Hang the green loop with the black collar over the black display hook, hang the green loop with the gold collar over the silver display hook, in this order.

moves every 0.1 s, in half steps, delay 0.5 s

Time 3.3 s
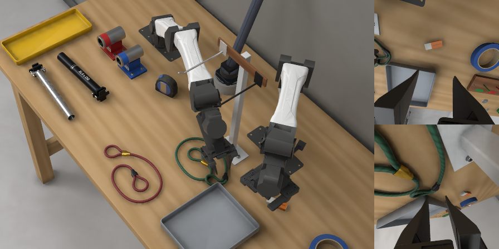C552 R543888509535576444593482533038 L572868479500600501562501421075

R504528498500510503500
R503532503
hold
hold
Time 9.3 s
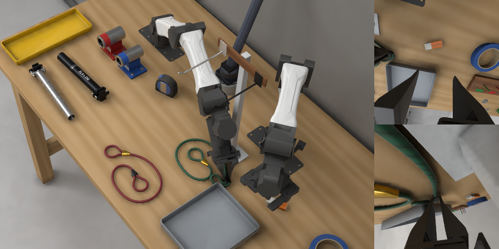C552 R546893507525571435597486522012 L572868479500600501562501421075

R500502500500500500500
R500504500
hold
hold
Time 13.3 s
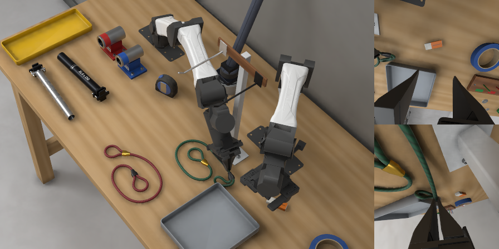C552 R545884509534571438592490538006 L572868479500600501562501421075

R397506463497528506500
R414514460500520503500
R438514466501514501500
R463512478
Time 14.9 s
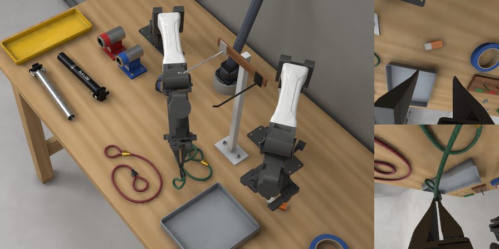C552 R509872501509566425599498510006 L572868479500600501562501421075

R497576486509496503500
R500588492509494503500
R504588504510496501500
R507584515510498501500
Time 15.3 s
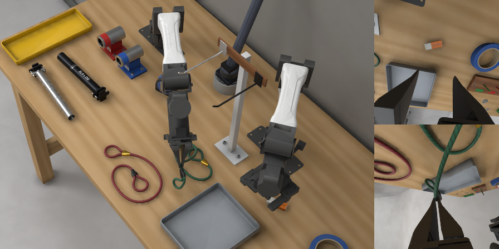C552 R509872501509566425599498510006 L572868479500600501562501421075

R508576524511500503500
R512570531510500504500
R516556529509500503500
R516542526
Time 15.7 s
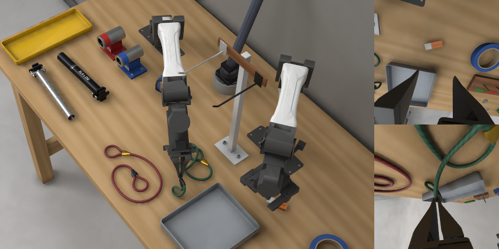C552 R510884500510569429599499513006 L572868479500600501562501421075

R513534524
hold
hold
R509532522511498500523
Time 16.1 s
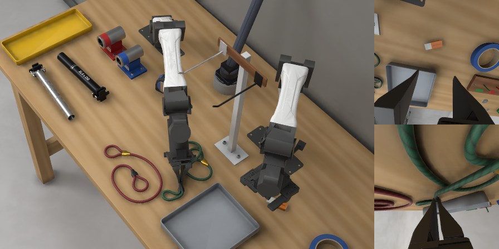C552 R511896503509573432599500513006 L572868479500600501562501421075

hold
hold
hold
hold
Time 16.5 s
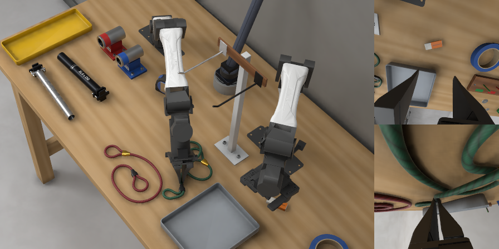C552 R511896503508571430599500512006 L572868479500600501562501421075

hold
R510514493508502500500
R506500464506506500500
R509498450506508500500
R512502459506508500500
R509506476507506498500
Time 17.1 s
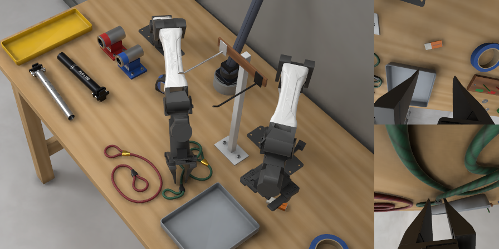C552 R511896503508571430599501512029 L572868479500600501562501421075

R505504489504504498500
hold
R501508499
hold
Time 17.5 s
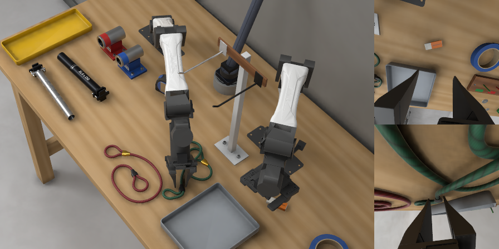C552 R511896498506572431600500509029 L572868479500600501562501421075

hold
hold
hold
hold
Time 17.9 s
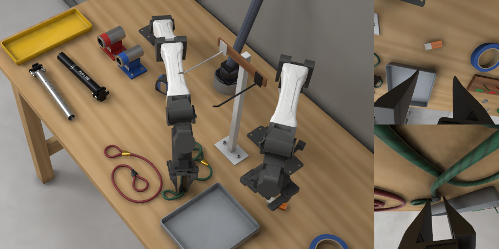C552 R512895495505574433600499506029 L572868479500600501562501421075

hold
R500522506504502501500
R500534508507502501500
R499536510
R499534510509500503500
hold
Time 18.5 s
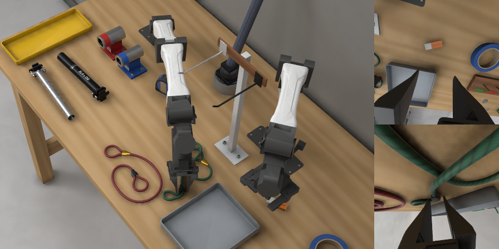C552 R512895495505574433600499506029 L572868479500600501562501421075

R499536513510500501500
hold
hold
hold
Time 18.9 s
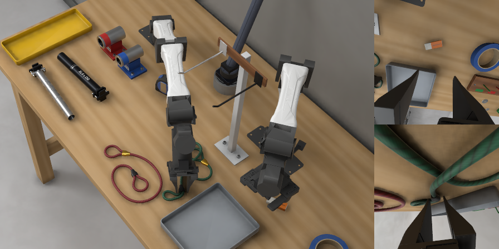C552 R512896494504573432600499506029 L572868479500600501562501421075

R499536513510500501484
hold
hold
hold
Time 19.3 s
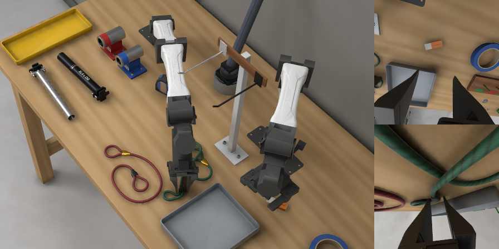C552 R512896494504574432600499506029 L572868479500600501562501421075

R502534513509500503492
hold
R499536513
hold
hold
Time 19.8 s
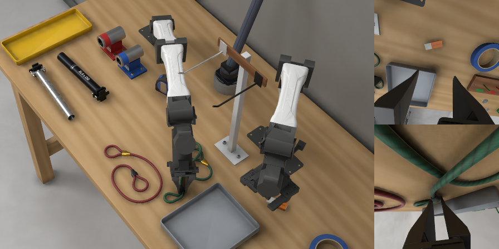C552 R512896494504574432600500506019 L572868479500600501562501421075

R499516513504500501500
R497490511500500500500
R500456511493500499500
R500420503484498502500
R504392479469488512500
R500376450458476524500
R504376435451470534500
R502378433450470541500
